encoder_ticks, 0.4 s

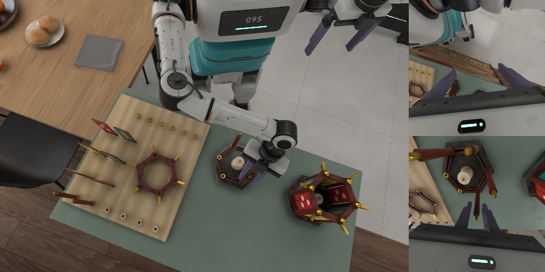R joints 94 6 -97 71 -103 90 -74, 575 -54 965, 26 -22 -94, 66 75 0, 32. L joints 125 61 -73 129 136 -112 81, 242 236 1183, 0 0 -100, 0 100 0, 128. Torso joints 390. Base. Camera 674 -260 1772, -32 10 -94, 16 99 5
3116,2120,940,2854,873,3073,1204,32,3471,2742,1213,3521,3598,773,2966,128,390,0,0,2048

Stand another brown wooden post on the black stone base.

3159,2115,967,2868,904,3118,1210,32,3471,2742,1213,3520,3598,773,2966,128,390,0,0,2048
